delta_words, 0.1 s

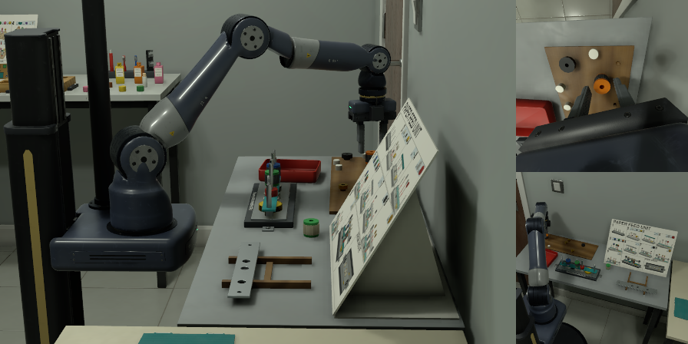R 277 521 2105, 0 100 0, 98 0 19, 44. Base. Camera 570, -1 27 96, 100 2 0

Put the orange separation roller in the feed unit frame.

R down 13 B500500500
